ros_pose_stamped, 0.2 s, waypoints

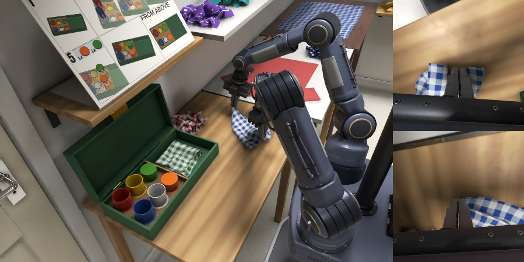R 536 -253 47, 18 0 -98, -98 7 -17, 2. L 350 -99 56, 0 0 -100, 46 89 0, 2. Base. Camera 93 744 802, 42 -65 -64, -87 -49 -8
right_pose: {position: {x: 0.5361, y: -0.2531, z: 0.0467}, orientation: {x: -0.678, y: 0.730, z: -0.059, w: 0.065}}
right_gripper: {position: 0.0022}
left_pose: {position: {x: 0.3496, y: -0.0989, z: 0.0558}, orientation: {x: -0.238, y: -0.971, z: 0.001, w: 0.001}}
left_gripper: {position: 0.0020}
base: {forward: 0.0000, left: 0.0000, turn_left: 0.000}

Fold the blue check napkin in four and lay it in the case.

right_pose: {position: {x: 0.5356, y: -0.2534, z: 0.0478}, orientation: {x: -0.678, y: 0.730, z: -0.059, w: 0.065}}
right_gripper: {position: 0.0039}
left_pose: {position: {x: 0.3497, y: -0.0988, z: 0.0563}, orientation: {x: -0.238, y: -0.971, z: 0.000, w: 0.001}}
left_gripper: {position: 0.0037}
base: {forward: 0.0000, left: -0.0001, turn_left: 0.000}
